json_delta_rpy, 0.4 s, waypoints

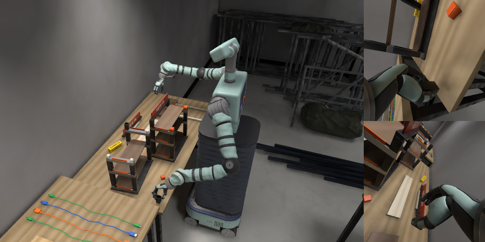R 581 -224 272, 0 0 -100, 37 93 0, 43, tips 12 11 104, 18 67 105, 3 67 105. L 251 570 59, 5 44 -90, -99 11 0, 20, tips 13 -24 104, 17 -56 105, 3 -57 105. Base. Camera -187 1473 1336, 26 -77 -59, -94 -33 1

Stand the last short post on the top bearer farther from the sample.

{"right": {"position": {"x": -0.1, "y": -0.3, "z": -0.1}, "thumb": {"thumb_x": 0.1, "thumb_y": -0.2, "thumb_z": 0.0}, "index": {"index_x": -0.1, "index_y": -0.4, "index_z": 0.0}, "middle": {"middle_x": 0.0, "middle_y": 0.1, "middle_z": 0.0}}, "left": {"position": {"x": 57.4, "y": -5.2, "z": 131.1}, "rotation": {"roll": 0.0, "pitch": -0.1, "yaw": 2.3}, "grip": 0.08, "thumb": {"thumb_x": 1.1, "thumb_y": -14.7, "thumb_z": -4.7}, "index": {"index_x": -0.6, "index_y": 10.2, "index_z": -3.0}, "middle": {"middle_x": 0.2, "middle_y": 4.7, "middle_z": -1.5}}, "base": {"forward": 0.0, "left": -0.2, "turn_left": 0.0}}
